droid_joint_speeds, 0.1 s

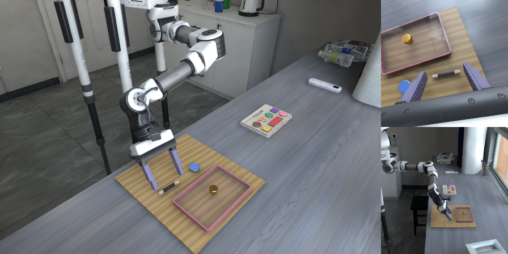R joints 28 96 100 81 119 79 -89, 578 -606 832, 52 -25 -82, -43 -90 0, 75. Torso joints 555. Base. Camera 838 -1024 1362, -34 73 -59, 91 42 0

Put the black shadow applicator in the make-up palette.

[0.00, -0.09, 0.07, 0.00, 0.09, -0.06, -0.06, 0.32, 0.000, 0.000, 0.000, 0.00]
